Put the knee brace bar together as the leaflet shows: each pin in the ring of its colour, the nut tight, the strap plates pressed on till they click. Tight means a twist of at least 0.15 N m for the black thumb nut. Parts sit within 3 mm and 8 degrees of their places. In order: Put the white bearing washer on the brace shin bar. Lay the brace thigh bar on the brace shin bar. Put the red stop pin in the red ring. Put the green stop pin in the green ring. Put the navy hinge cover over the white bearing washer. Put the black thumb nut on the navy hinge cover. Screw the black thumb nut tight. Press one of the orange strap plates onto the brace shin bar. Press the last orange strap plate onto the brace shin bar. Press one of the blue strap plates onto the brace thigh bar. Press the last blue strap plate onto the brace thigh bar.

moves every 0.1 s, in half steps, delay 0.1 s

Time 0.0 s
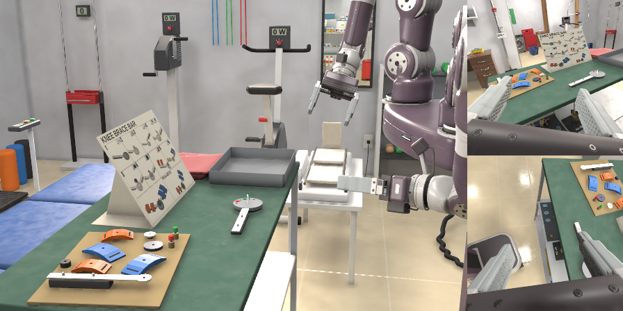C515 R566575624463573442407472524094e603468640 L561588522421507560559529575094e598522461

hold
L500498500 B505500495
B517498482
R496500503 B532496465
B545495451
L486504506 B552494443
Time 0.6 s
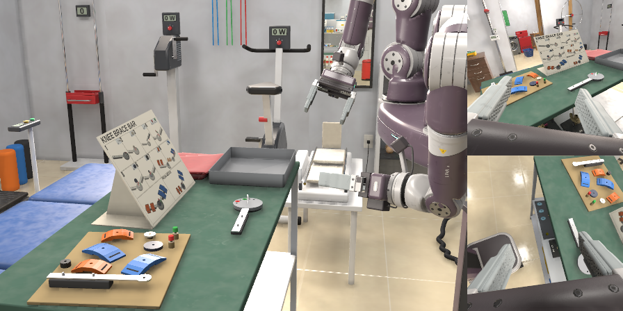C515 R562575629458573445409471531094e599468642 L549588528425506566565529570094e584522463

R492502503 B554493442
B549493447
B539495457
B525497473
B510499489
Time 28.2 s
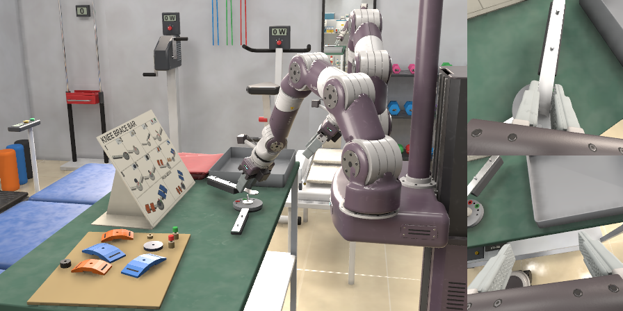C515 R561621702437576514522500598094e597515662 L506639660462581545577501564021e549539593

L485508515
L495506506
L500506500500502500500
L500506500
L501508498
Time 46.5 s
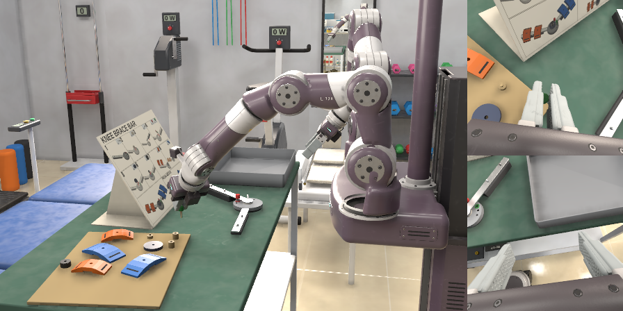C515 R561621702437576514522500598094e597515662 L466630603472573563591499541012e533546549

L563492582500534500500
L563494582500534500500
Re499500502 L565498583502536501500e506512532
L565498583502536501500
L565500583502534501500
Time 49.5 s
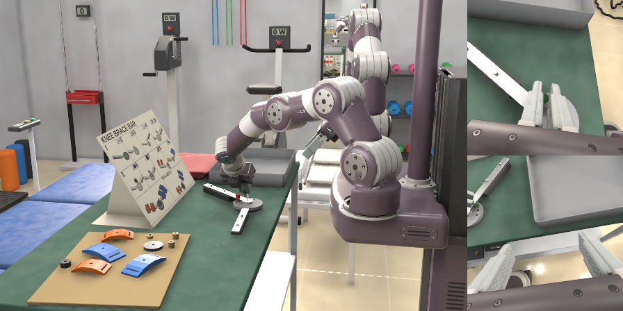C515 R561621702437576514522500598094e597514662 L510642666524573564594499466012e534563584

L501502498
hold
hold
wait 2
L502502496
L502504496
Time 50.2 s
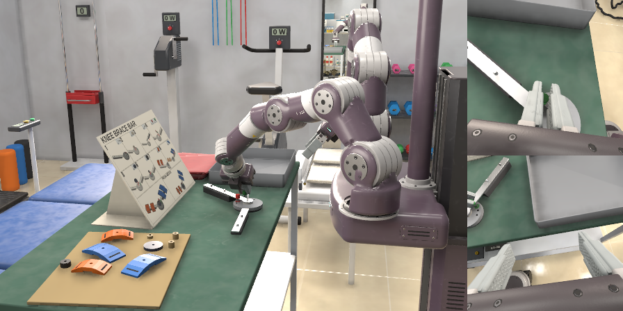C515 R561621702437576514522500598094e597514662 L510643666524573564594499466012e534563584

L501504498
L501500498500500500514
L501498498500500500510
hold
hold
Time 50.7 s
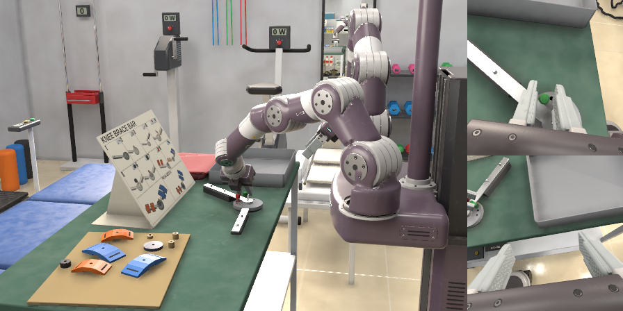C515 R561621702437576514522500598094e597514662 L510644665524573564594498466022e534564584

L501496498
L501484498
L500470496
L492460485500494500500
L480456469500488500500
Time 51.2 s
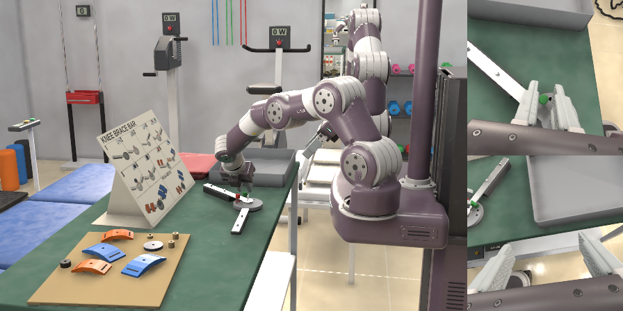C515 R561621702437576514522500598094e597514662 L509638664523573565595499468022e535560583

L463468445500476500500
L446482425500466500540
L439490414500464500540
L438494411500462500531
L438496411500462500500
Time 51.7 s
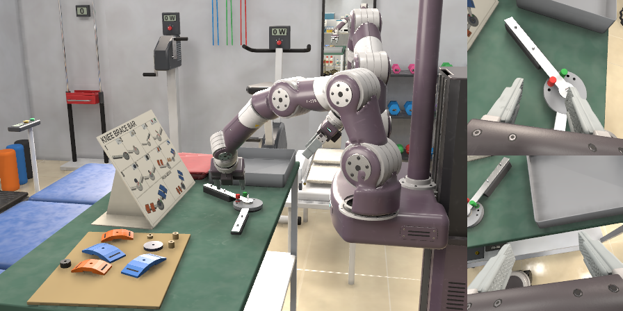C515 R561621702437576514522500598094e597514662 L495633646503572569600499497074e536551570

L436498411499462502500
L436500411499462502500
Re499500502 L437500409500462500500e509496457
L437502409500460500500
L437502409499460502500
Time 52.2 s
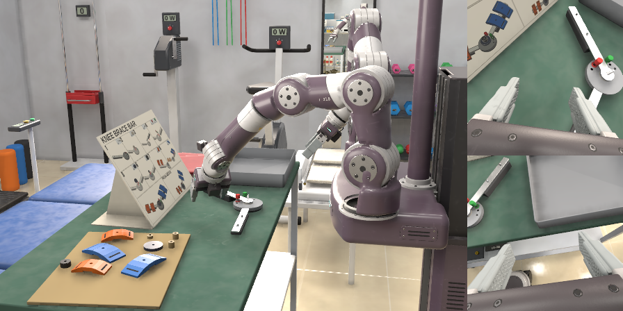C515 R561621702437576514522500598094e597514663 L478633622479572566595499532074e538548558

L438502407497460501500
L436504406500462500500
L438506407500462500500e488496476
L436506406499460502500
L438508407499460502500
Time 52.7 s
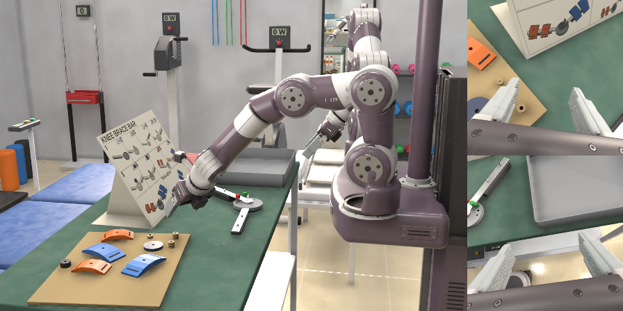C515 R561621702437576514522500598094e597514663 L463634600459572556580499560074e537548551

L442512412499462502500
L454510424497468501500
L463506440498476499500
L475504458500482500500
L482502473499488502500
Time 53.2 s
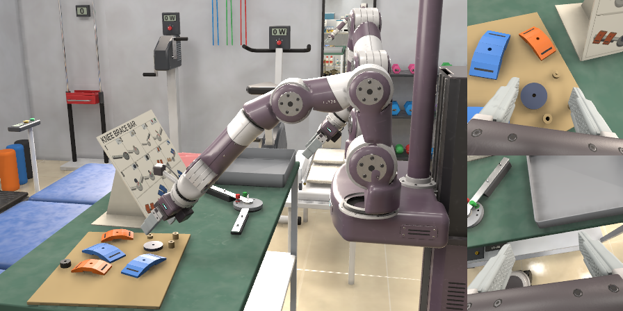C515 R561621702437576514522500598094e597514663 L450637581445572542560499580074e534549546

L492500485499494502500
L497498492
L499500497500498500500
hold
hold
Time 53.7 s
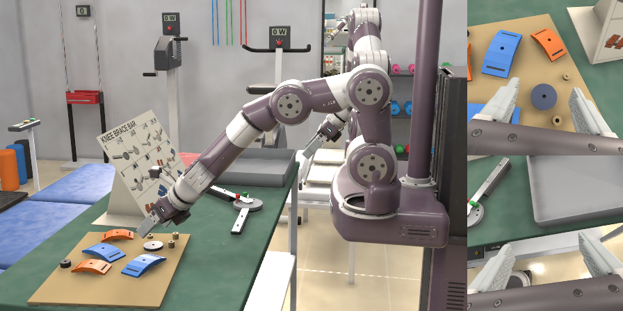C515 R561621702437576514522500598094e597514663 L449637579443572539557500582074e533550545

hold
L496510503
L494524508
L493538510499502497500
L494544508
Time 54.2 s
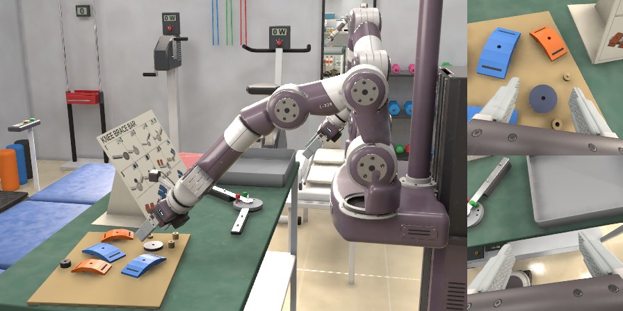C515 R561621702437576514522500598094e597514663 L448641580443572539557500582074e532553546

L495536504
L500524500
L503512499
hold
L501500498
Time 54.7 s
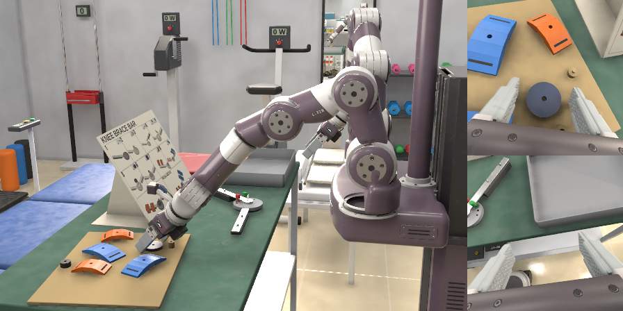C515 R561621702437576514522500598094e597514663 L447649581444573540557500582074e529559547

hold
hold
L501498498500500500467
hold
hold
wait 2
